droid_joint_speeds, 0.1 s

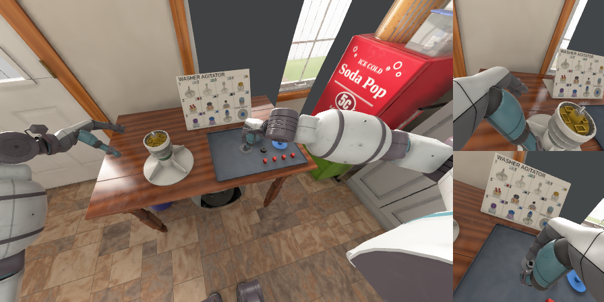R joints 64 67 -54 134 32 -73 82, 603 -235 901, 8 20 -98, 97 -23 4, 12, tips 21 35 153, 23 81 155, 8 54 93. L joints 43 37 0 108 68 -71 32, 722 267 958, 0 -70 -71, -100 -1 0, 119, tips 21 14 152, 30 -130 154, 6 -130 154. Torso joints 452. Base. Head -17 51. Camera 203 -23 1402, 60 -19 -78, -30 -95 0

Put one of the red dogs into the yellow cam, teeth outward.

[-0.14, 0.42, -0.01, -0.10, 0.17, 0.40, -0.50, 0.90, 0.000, 0.000, 0.000, 0.000, 0.000, 0.000, 0.000, 0.000, 0.000, 0.00, 0.00, 0.00, 0.00, 0.00, 0.00, 0.00, 0.00, 0.000, 0.000, 0.000, 0.000, 0.000, 0.000, 0.000, 0.000, 0.000, 0.001, 0.000, 0.000, 0.00, 0.00, 0.00]
